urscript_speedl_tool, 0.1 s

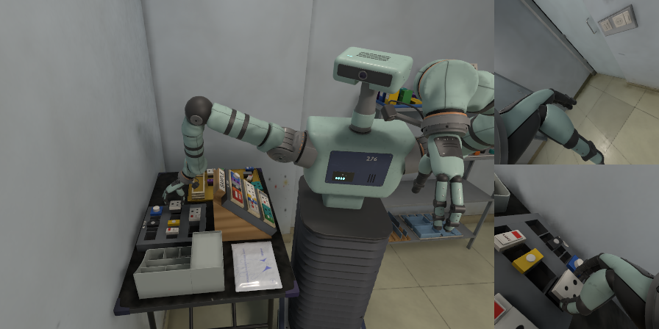R -294 709 979, 0 100 0, -99 0 -11, 39, tips 12 13 104, 18 64 105, 3 65 105. L 301 280 388, 0 100 0, 12 0 99, 81, tips 13 10 103, 18 -89 104, 3 -90 105. Base. Camera 783, 0 47 88, 100 -1 0

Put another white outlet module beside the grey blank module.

speedl(in_tool([-0.003, 0.004, 0.031, 0.00, 0.00, 0.03]), a=5) # right
rq_move(177) # right
set_thumb([0.000, 0.000, 0.000]) # right
set_index([0.000, 0.000, 0.000]) # right
set_middle([0.000, 0.000, 0.000]) # right
speedl(in_tool([0.000, 0.000, 0.000, 0.00, 0.00, 0.00]), a=5) # left
rq_move(0) # left
set_thumb([0.000, 0.000, 0.000]) # left
set_index([0.000, 0.000, 0.000]) # left
set_middle([0.000, 0.000, 0.000]) # left
set_base([0.000, 0.000, 0.00])
